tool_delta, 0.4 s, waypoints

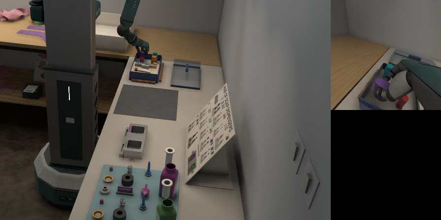R -54 947 2294, 3 87 48, 100 0 -6, 11, tips 17 29 125, 15 64 125, 7 45 62. Base. Camera 1026, 5 51 86, 100 -10 0

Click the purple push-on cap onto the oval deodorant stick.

R499500501500501501512t500492500i500508500m500500507 B500500500
